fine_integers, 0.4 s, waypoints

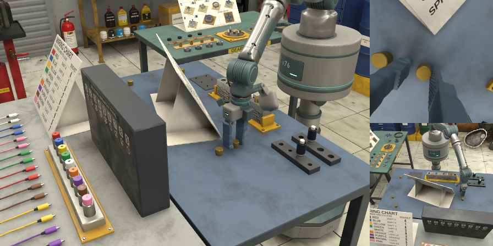R 673 330 19, -1 0 -100, -98 -18 1, 38. Base. Camera 1344 1219 726, -40 -77 -50, -88 48 -2
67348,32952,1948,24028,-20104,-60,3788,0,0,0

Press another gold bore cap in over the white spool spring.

67368,32967,1977,23904,-20235,-58,0,-4,120,-2
